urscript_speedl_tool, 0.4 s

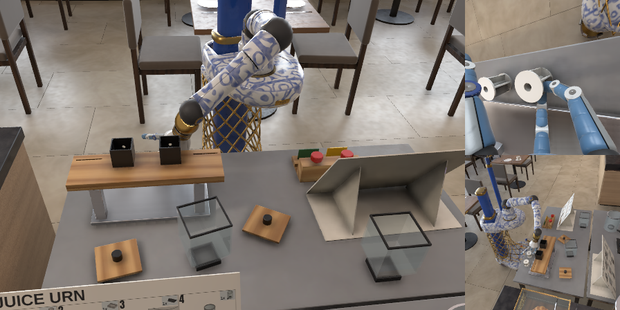R -186 857 1054, -36 90 23, 76 43 -49, 68, tips 0 -110 130, 7 2 145, -8 3 146. Base. Camera 891, 2 62 79, 100 -3 0

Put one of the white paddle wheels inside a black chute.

speedl(in_tool([0.000, 0.000, 0.000, 0.00, 0.00, 0.00]), a=5)
rq_move(139)
set_thumb([0.000, 0.000, 0.000])
set_index([-0.015, 0.006, -0.006])
set_middle([0.017, 0.003, -0.008])
set_base([0.000, 0.000, 0.000])
